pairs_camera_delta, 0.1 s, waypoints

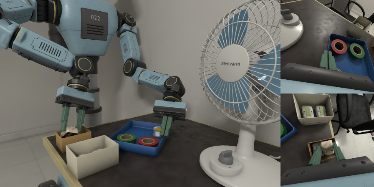R -214 108 559, -4 95 -32, -72 -25 -65, 37. L 81 132 592, -27 75 -60, -94 -8 33, 2. Camera 266, 2 -98 -17

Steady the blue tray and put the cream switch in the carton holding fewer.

R: position x=-2 y=+6 z=-5 rotation rx=+12.9 ry=+3.1 rz=+5.7 grip=-6 | L: position x=+0 y=+0 z=+0 rotation rx=+0.0 ry=+0.6 rz=-0.1 grip=-2
